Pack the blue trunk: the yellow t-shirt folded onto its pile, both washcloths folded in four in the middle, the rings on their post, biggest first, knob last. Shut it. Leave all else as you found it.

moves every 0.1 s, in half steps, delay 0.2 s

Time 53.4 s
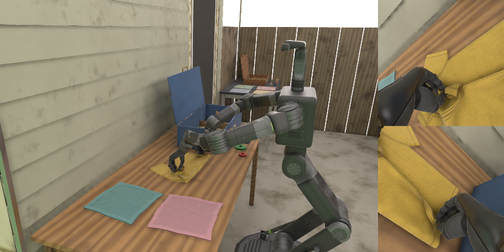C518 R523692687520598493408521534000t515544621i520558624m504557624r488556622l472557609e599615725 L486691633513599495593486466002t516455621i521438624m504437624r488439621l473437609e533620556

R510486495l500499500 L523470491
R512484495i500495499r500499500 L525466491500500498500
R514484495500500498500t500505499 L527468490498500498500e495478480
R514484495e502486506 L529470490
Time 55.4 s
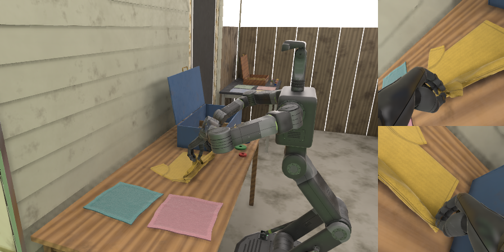C518 R537682682527596490410529533000t515545623i521557625m504554624r488551622l472553609e604610730 L514671622516599494592483466002t516455621i521438624m504437624r488439621l473437609e534611538

R514512495498500498500 L518520493
R510508497 L512514495
hold
hold
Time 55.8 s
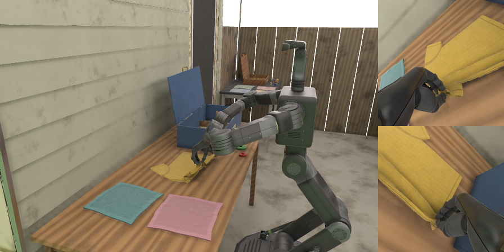C518 R541685680529595489411531533000t515545622i521557625m504553624r488551622l472553609e605611731 L519675621516598494592483466002t516455621i521438624m504437624r488439621l473437609e535613536

hold
R500502500
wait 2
L500500502
hold
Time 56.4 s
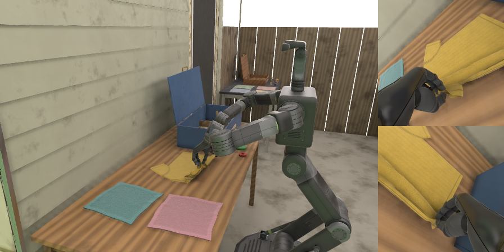C518 R541685680529595489411531533000t515545622i521557625m504553624r488551622l473553609e605612731 L519676620516598494592483466002t516455621i521438624m504437624r488439621l473437609e535613536

L500500500
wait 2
R502498498 L504496498
R504496498502500502500 L508490496
R508494496502500504500 L514482495502500502500
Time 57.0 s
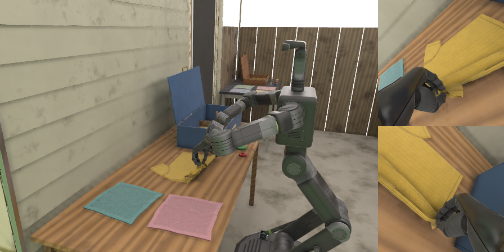C518 R541685680529595489411531533000t515545622i521557625m504553624r488551622l473553609e605612731 L519675620516598494592483466002t516455621i521438624m504437624r488439621l473437609e535613536

R510494497502500504500 L520478493
R514494495502500506500 L525476491
R514496495502500506500 L529478490500500502500
R516498495502500506500 L531484490500500504500
